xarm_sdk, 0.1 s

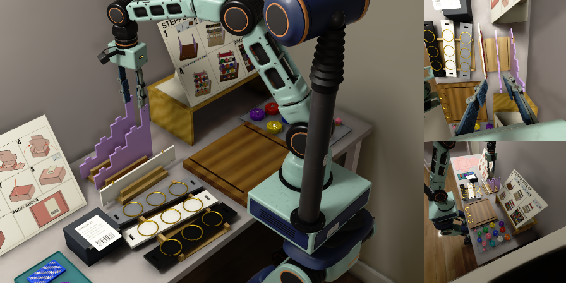R 544 184 283, -1 0 -100, 98 20 -1, 45. Base. Camera -635 1023 1206, 56 -56 -61, -71 -70 -1
arm.set_servo_cartesian([543.7, 183.5, 282.9, -179.5, 0.2, 101.7])
arm.set_gripper_position(275)
base.move(0.0, 0.0, 0.0)

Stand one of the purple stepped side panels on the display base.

arm.set_servo_cartesian([554.5, 223.8, 254.9, -180.2, 0.3, 94.7])
base.move(-0.1, 0.0, 0.0)
